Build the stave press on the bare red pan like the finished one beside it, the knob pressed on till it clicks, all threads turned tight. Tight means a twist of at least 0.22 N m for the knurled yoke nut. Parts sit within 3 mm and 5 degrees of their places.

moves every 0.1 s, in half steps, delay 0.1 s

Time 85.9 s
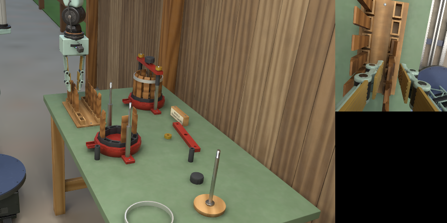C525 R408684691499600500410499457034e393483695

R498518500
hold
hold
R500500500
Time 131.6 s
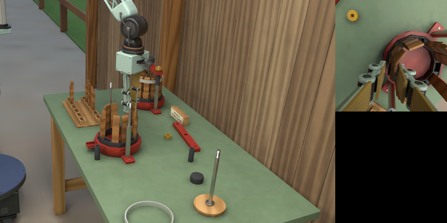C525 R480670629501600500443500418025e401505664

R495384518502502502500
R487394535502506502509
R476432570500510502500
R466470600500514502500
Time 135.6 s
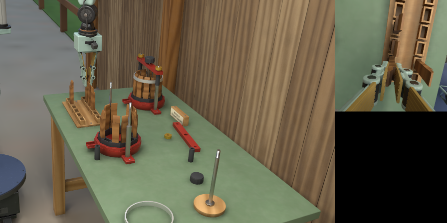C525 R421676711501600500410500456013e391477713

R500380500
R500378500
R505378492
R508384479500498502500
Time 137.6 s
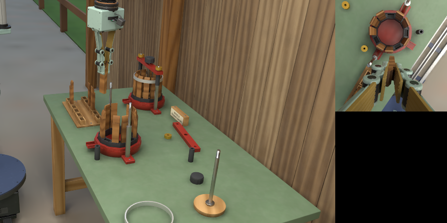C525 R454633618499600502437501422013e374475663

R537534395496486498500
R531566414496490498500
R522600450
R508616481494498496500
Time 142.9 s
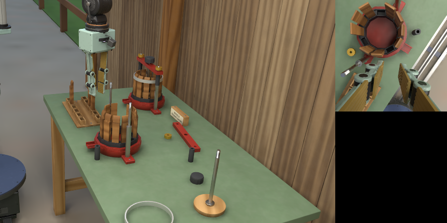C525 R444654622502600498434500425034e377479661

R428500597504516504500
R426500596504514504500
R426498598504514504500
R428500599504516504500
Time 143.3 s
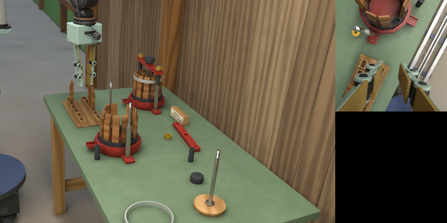C525 R428654642502600498425500433034e371469671

R432500601504516504500
R439500603504514502500
R447500608504514502500
R457498613504516504500
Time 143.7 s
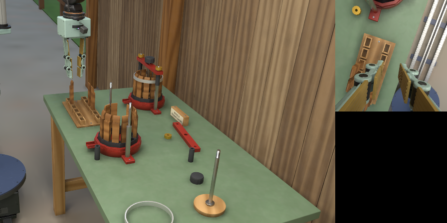C525 R412653667502600498418501443034e366460687

R465500616506514504500
R470506618506514502500
R475518612504514502500
R483552587504510502500
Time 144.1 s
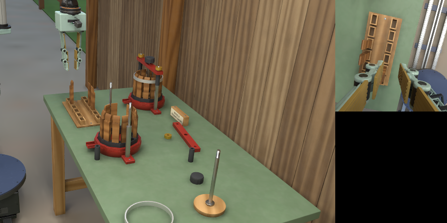C525 R405654692501600498412500453034e367458703

R488580555506506502500
R494578526
R497556510
R500528502502500500500
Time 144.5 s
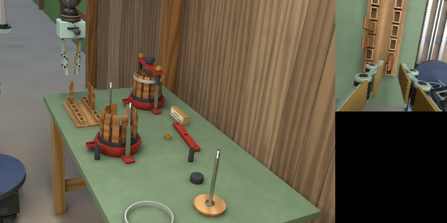C525 R403667702500600499410500457034e378466706

R500510500
hold
R500500500
R502504500
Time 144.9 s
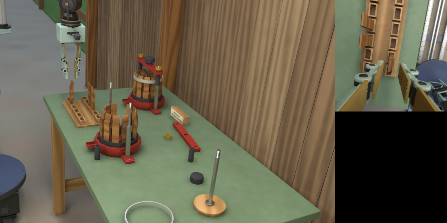C525 R403670702500600500410500457034e382469705

R500518500
R500536500
R500558500
R500566500
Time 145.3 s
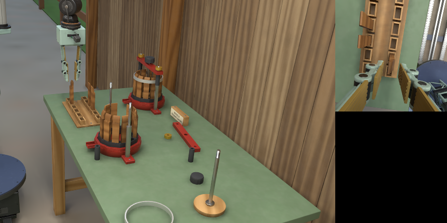C525 R403674702500600500410500457034e386473705

R500558500
R500540500500500500466
R498518500
R502506500
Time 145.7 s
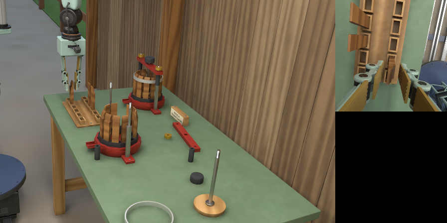C525 R403687702499600500410500457027e396484703

hold
hold
hold
R498494500
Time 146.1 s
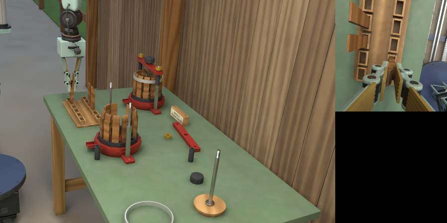C525 R403687702500600500410500457013e397485703

R500474500
R500448500
R500416498
R502394494500502500500
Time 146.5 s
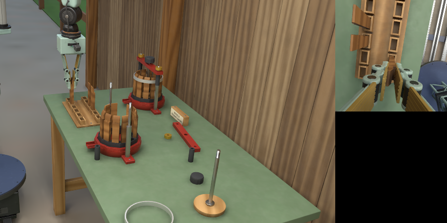C525 R403679702500600500410500457013e387475704

R514390473500506502500
R530402448500510502500
R546428421502512502500
R554448406500516502500
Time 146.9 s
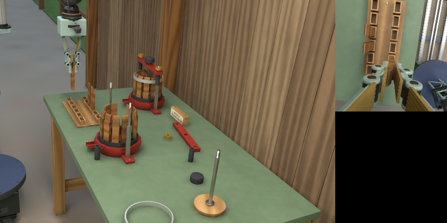C525 R407657695500600500408500461013e369460700

R559460396498518500500
R561462397496518500500
R559460396496518498500
R561462397496518498500
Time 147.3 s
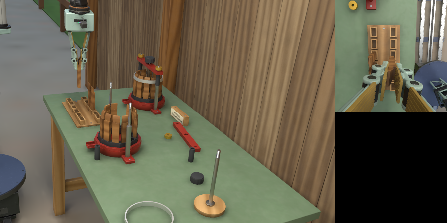C525 R420647673499600502404500473013e366460688

R559462394496518498500
R559462394496518500500
R561464397496518500500
R561464397496518498500
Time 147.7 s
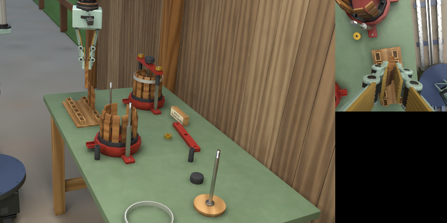C525 R432639651499600502401499486013e366463678

R561462397496518498500
R559464396496518498500
R561474397496518498500
R556492400496518498500
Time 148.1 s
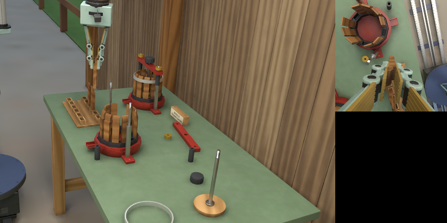C525 R445631630499600502400499500013e369468668

R542542425496514498500
R525592458
R511622483494502496500
R502624494
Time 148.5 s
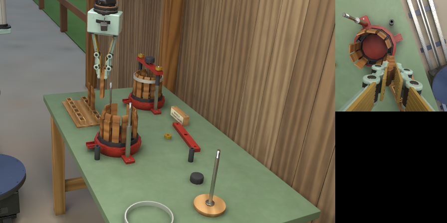C525 R452639617498600502400498508013e376478660

R498622498
R500614500
R500590500
R500562502
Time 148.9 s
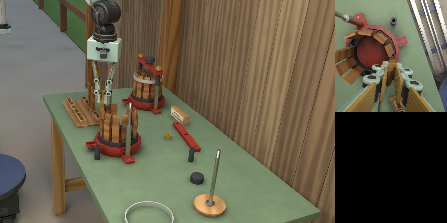C525 R453667616499600501400499508013e387494654

R498530502
hold
hold
R500500500
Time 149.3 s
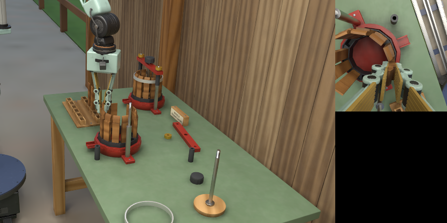C525 R452673616500600500400500508013e389496653

hold
R500504496504502500500
R500508494508502499500
R501512492510500499500
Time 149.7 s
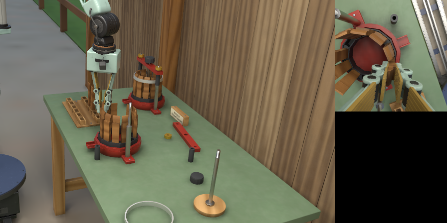C525 R453673616500600501400500508013e389496652

R498510496
R500508498
R500504500
R500504498
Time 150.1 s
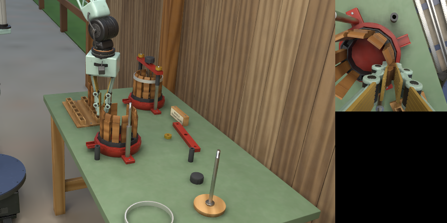C525 R452675615501600506400500508013e389499649

R500504496
R500506496498500500500
R500510500496500500500
R500510504496500500500
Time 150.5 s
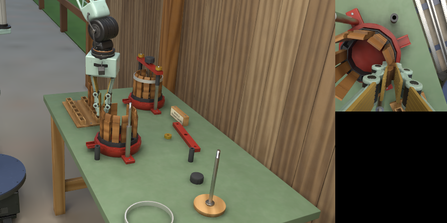C525 R452676614501600505400500508013e389500649

R500508504494500500500
R502508504
R502504504498500502500
hold
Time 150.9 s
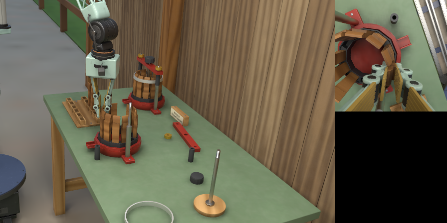C525 R453678615500600502400500508013e390500650

R500500500
hold
R500504500
R500512504498500500500
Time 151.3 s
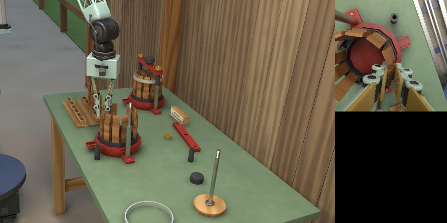C525 R453678615500600502400500508013e391500650

R500518504496500500512
R500514504
hold
hold
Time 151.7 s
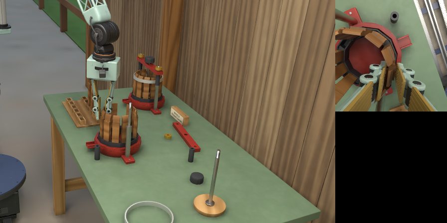C525 R453681616500600500400500508025e392501651

R498492500
R498470500
R500440500
R500408498
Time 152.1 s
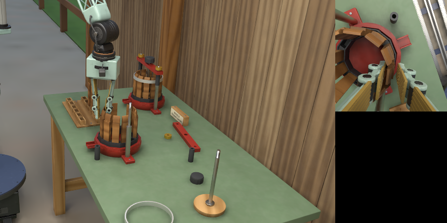C525 R452678616500600500400500508025e391499651

R496388504
R487384517500498502500
R473400538500492502509
R451442566500486502500
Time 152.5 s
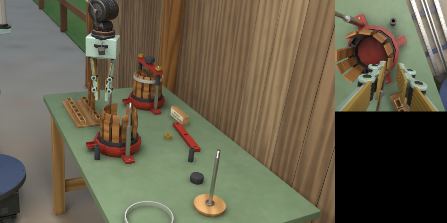C525 R451653618501600500400501507025e378480660

R435478589502482502500
R433500605502480502500
R439506611502478504500
R450508616502478504500
